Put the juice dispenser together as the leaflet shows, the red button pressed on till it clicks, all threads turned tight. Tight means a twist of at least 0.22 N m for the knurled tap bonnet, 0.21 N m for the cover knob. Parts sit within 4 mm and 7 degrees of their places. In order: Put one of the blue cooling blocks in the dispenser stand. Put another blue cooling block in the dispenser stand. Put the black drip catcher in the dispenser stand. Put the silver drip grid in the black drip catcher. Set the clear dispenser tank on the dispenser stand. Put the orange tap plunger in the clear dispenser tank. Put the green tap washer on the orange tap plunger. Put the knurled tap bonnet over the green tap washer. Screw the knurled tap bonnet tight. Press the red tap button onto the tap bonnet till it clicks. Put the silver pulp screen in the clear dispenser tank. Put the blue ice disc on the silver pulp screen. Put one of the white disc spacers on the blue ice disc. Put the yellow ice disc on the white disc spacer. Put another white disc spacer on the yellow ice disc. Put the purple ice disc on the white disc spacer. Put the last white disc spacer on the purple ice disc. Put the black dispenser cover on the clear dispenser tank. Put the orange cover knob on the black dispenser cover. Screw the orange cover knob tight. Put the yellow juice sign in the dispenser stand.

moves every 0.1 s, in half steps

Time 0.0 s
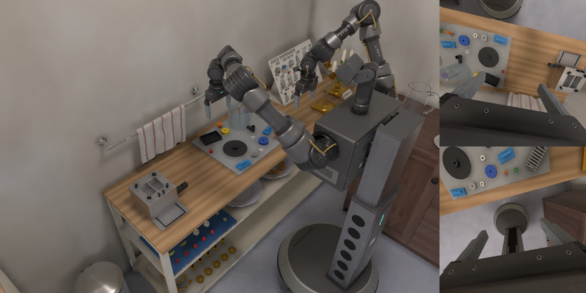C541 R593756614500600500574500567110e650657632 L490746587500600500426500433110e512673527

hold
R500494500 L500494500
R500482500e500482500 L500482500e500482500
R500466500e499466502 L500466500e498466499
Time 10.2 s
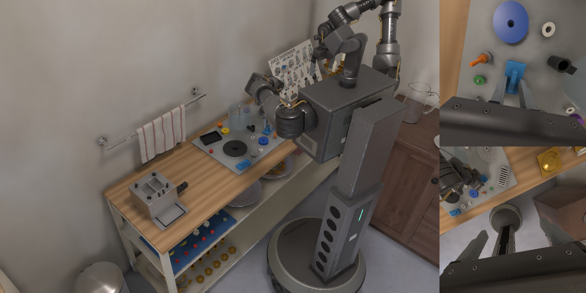C541 R617733644500600500586500551110e678641648 L559831659500600500420500560026e536729612

L500510500
hold
hold
L500500500501500498495
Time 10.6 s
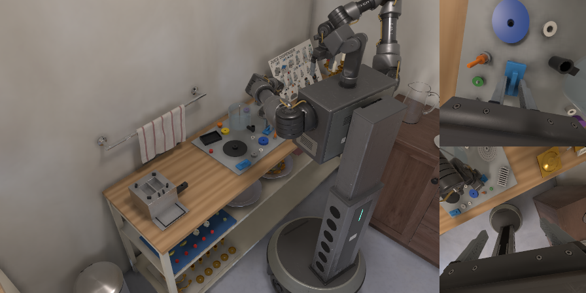C541 R617733644500600500586500551110e678641648 L559832659500600500420500560026e537730612

hold
L500500500500500500500
L501498498500500500495
hold
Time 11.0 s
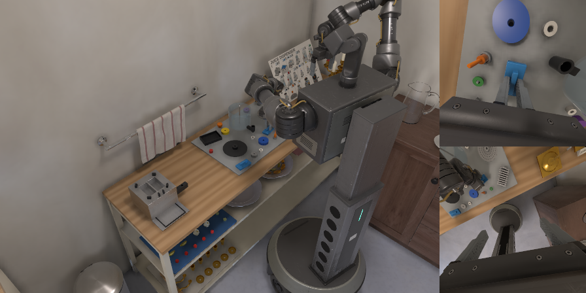C541 R617733644500600500586500551110e678641648 L560832659500600500420500560016e536730611

L500500500500500500495
hold
L500500500500500500497
hold
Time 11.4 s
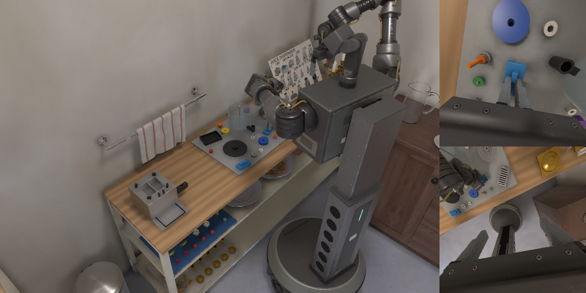C541 R617733644500600500586500551110e678641648 L560832659500600500420500560009e536730611

L500498500500500500497
hold
hold
L500500500
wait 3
L498474499
L493448493500498500500
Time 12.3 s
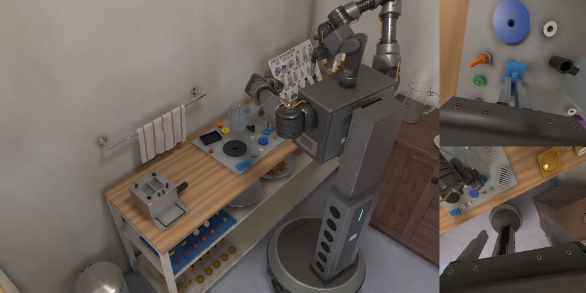C541 R617733644500600500586500551110e678641648 L560830659500600500420500560009e536729611

L473432479500494500500
L454430462500488500500e420438480
L433446443500482500500
L420468432500480500500
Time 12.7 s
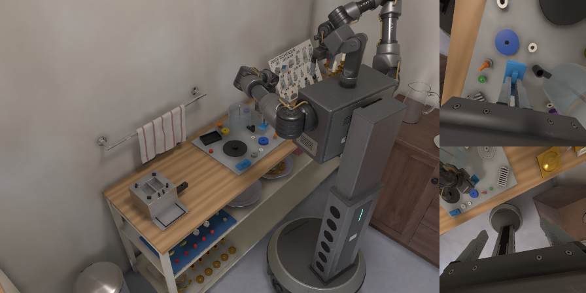C541 R618733644500600500586500551110e679641648 L551817652500600501416500554009e520717608

L414482428498478499500
L414486428498478499500e404484443
L417486427498478499500e410484437
L414486428499478502500e416484434
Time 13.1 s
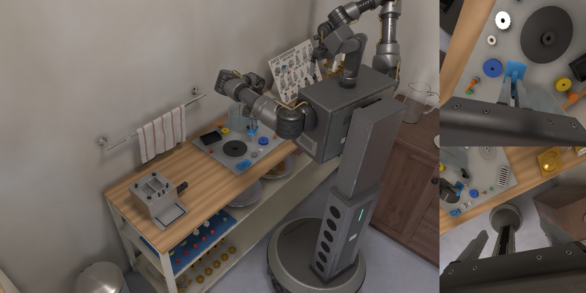C541 R617733644500600500586500551110e679641648 L533813636501600500408500539009e499714595

L415486429499478502500e421486430
L415486429500476500500e429486423
L415486429498476499500e429486419
L415486429498478499500e438484417
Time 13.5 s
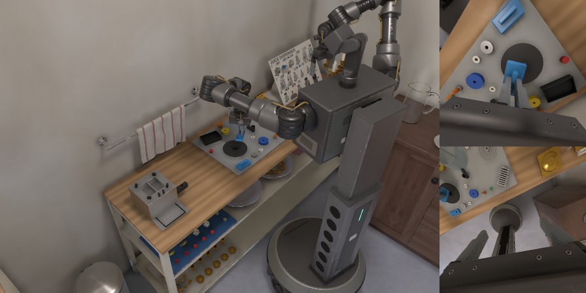C541 R617733644500600500586500551110e678641648 L514810621500600500403500523009e483711579

L417486427500478500500
L415486429500478500500
L415484429500478500500
L415486429500478500500
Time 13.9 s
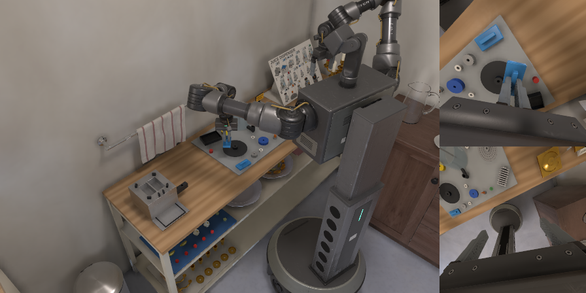C541 R617733644500600500586500551110e678641648 L499808608500600501400500509009e471709559

L415486429499478502500e466484407
L415486429497478501500
L415484429498478499500
L415486429500478500500
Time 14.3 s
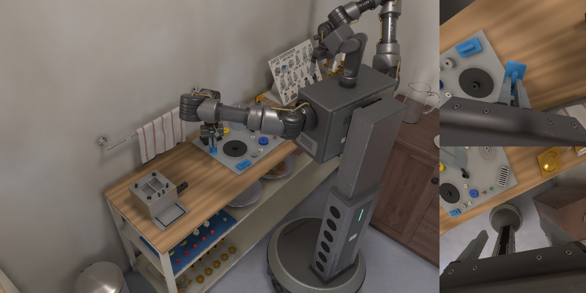C541 R617733644500600500586500551110e678641648 L478804591501600500400501491009e465707539

L414486428499478502500
L414486428499478502500e493494418
L417486430500478500500e497492426
L415486429500476500500
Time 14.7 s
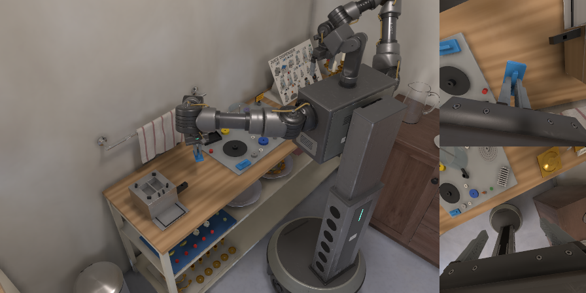C541 R617733644500600500586500551110e678640648 L460801576501600500403501475009e463706521

L415486429499476502500
L414486428499478502500
L415484429500478500500
L414484430500478500500
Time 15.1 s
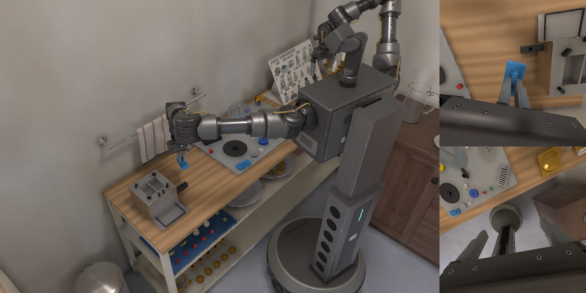C541 R617733644500600500586500551110e678640648 L444799563501600500408501461009e463707509

L416486431499478502500
L417486430499478502500
L417486430499478502500e502494497
L416486431499478502500
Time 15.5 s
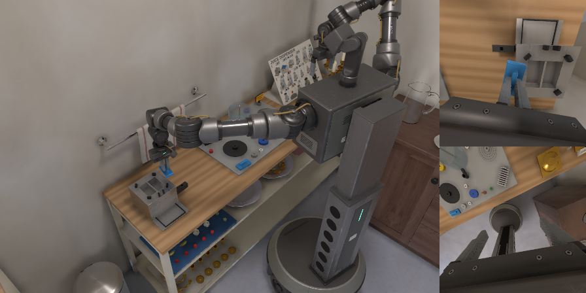C541 R617733644500600500586500551110e678641648 L424796546501600500417501445009e464707505

L418484433499478502500
L424488437499480502500
L440504450499484502500
L456520465499488502500
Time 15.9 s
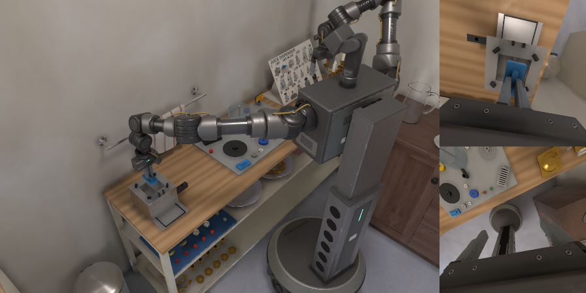C541 R617733644500600500586500551110e678641648 L410794534501600500425501434009e463708511

L476526482
L490524493
hold
L502504501
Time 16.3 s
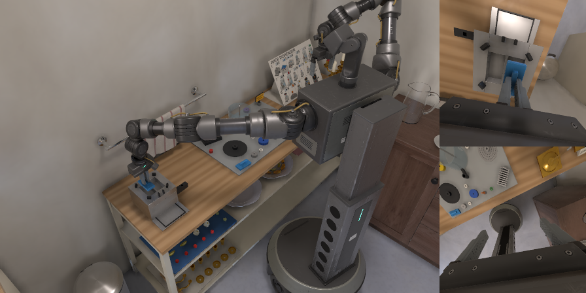C541 R617733644500600500586500551110e678641648 L405799530500600500427500431009e463711515

hold
hold
L500498500
hold
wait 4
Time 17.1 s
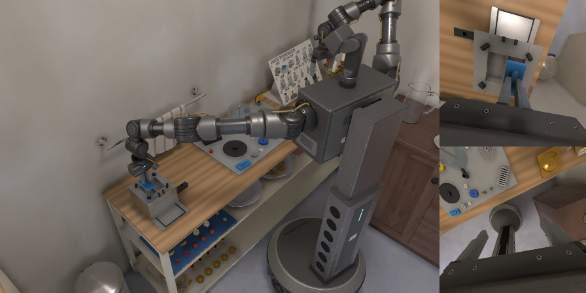C541 R617733644500600500586500551110e678641648 L405799530500600500427500431009e463711514

L500514500
L499528497
L499528497
L499522497
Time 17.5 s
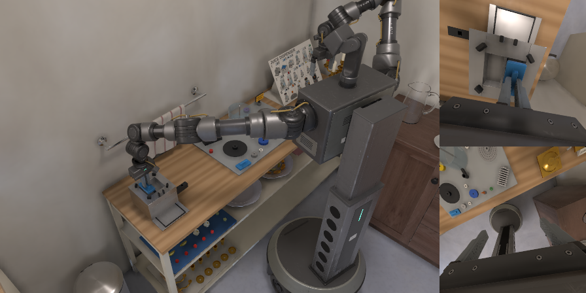C541 R617733644500600500586500551110e678641648 L405804530500600500427500431009e463714515

L501516498
L500512500
L500510500
L502510501
